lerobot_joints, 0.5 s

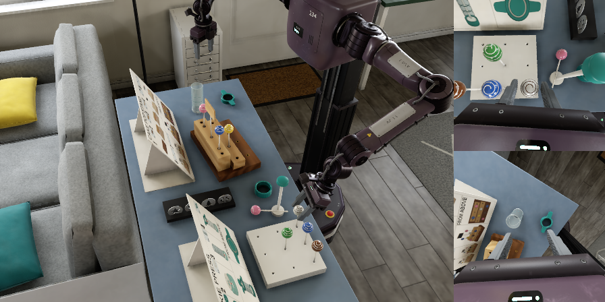R joints 129 63 -125 121 -82 14 32, 406 -288 273, 0 0 -100, -93 -36 0, 70. L joints 102 95 -127 101 -37 0 75, 453 478 120, 46 -12 -88, -31 -95 -3, 46. Torso joints 866. Base. Camera 1083 1094 1257, -35 -61 -71, -87 49 2
{"right_j1.pos": 128.5, "right_j2.pos": 63.1, "right_j3.pos": -125.4, "right_j4.pos": 120.5, "right_j5.pos": -81.6, "right_j6.pos": 13.8, "right_j7.pos": 32.2, "right_grip.pos": 63, "left_j1.pos": 101.6, "left_j2.pos": 95.2, "left_j3.pos": -126.8, "left_j4.pos": 100.9, "left_j5.pos": -37.4, "left_j6.pos": -0.2, "left_j7.pos": 75.0, "left_grip.pos": 42, "t1.pos": 866.1, "forward.pos": 0.0, "left.pos": 0.0, "turn_left.pos": 0.0}

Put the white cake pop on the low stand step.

{"right_j1.pos": 128.6, "right_j2.pos": 63.1, "right_j3.pos": -125.4, "right_j4.pos": 120.5, "right_j5.pos": -81.6, "right_j6.pos": 13.8, "right_j7.pos": 32.2, "right_grip.pos": 63, "left_j1.pos": 100.9, "left_j2.pos": 94.2, "left_j3.pos": -127.4, "left_j4.pos": 100.3, "left_j5.pos": -36.0, "left_j6.pos": 0.0, "left_j7.pos": 75.4, "left_grip.pos": 38, "t1.pos": 866.1, "forward.pos": 0.0, "left.pos": -0.1, "turn_left.pos": 0.0}
